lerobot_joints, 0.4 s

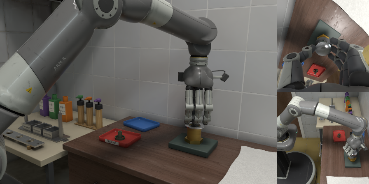R joints 24 35 11 69 -33 91 108, 677 -188 118, 0 0 -100, -85 -52 0, 48, tips 0 -36 176, 30 30 177, 0 35 178, -30 30 178. Torso joints 609. Base. Camera -94 -497 369, 80 57 -20, 58 -81 1
{"j1.pos": 23.6, "j2.pos": 35.2, "j3.pos": 10.7, "j4.pos": 68.8, "j5.pos": -33.2, "j6.pos": 91.4, "j7.pos": 108.1, "grip.pos": 31, "thumb_x.pos": 0.0, "thumb_y.pos": -36.0, "thumb_z.pos": 176.0, "index_x.pos": 30.3, "index_y.pos": 29.8, "index_z.pos": 177.1, "middle_x.pos": 0.0, "middle_y.pos": 35.0, "middle_z.pos": 178.4, "ring_x.pos": -30.3, "ring_y.pos": 29.9, "ring_z.pos": 177.5, "t1.pos": 609.0, "forward.pos": 0.0, "left.pos": 0.0, "turn_left.pos": 0.0}

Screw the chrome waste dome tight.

{"j1.pos": 18.7, "j2.pos": 34.8, "j3.pos": 2.6, "j4.pos": 69.0, "j5.pos": -28.5, "j6.pos": 91.0, "j7.pos": 149.5, "grip.pos": 33, "thumb_x.pos": 0.0, "thumb_y.pos": -38.0, "thumb_z.pos": 176.0, "index_x.pos": 30.3, "index_y.pos": 31.5, "index_z.pos": 177.1, "middle_x.pos": 0.0, "middle_y.pos": 36.5, "middle_z.pos": 178.4, "ring_x.pos": -30.3, "ring_y.pos": 30.5, "ring_z.pos": 177.5, "t1.pos": 609.1, "forward.pos": 0.0, "left.pos": 0.0, "turn_left.pos": 0.0}
